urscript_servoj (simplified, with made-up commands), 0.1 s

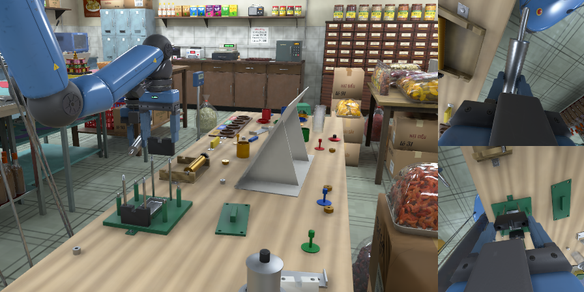R joints -46 12 100 0 -112 -14, 375 87 1011, 0 0 -100, 86 -50 0, 71. L joints 30 -12 111 0 -98 -135, 324 359 919, 0 1 -100, -97 25 0, 31. Torso joints 829. Base. Camera 285 -912 1273, 23 93 -28, 97 -24 1
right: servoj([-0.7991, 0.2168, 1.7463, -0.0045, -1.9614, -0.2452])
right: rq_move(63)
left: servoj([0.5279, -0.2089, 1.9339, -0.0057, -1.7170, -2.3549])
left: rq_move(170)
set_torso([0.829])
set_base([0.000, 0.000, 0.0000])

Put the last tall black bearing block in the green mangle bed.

right: servoj([-0.7977, 0.2114, 1.7499, -0.0045, -1.9593, -0.2467])
right: rq_move(89)
left: servoj([0.5282, -0.2101, 1.9403, -0.0052, -1.7221, -2.3550])
left: rq_move(255)
set_base([0.000, 0.000, 0.0002])
